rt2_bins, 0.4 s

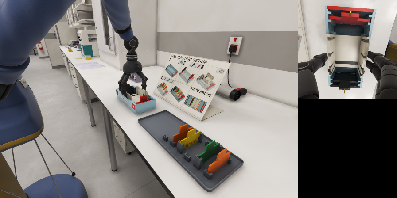R 639 -279 85, 1 -1 -100, -99 13 -1, 109, tips 0 -67 177, 15 64 178, -15 64 178. Base. Camera 199 -951 397, 58 70 -42, 77 -64 -1

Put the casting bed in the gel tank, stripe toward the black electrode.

0 128 128 128 128 128 128 52 128 113 128 128 140 128 128 140 128 128 128 128
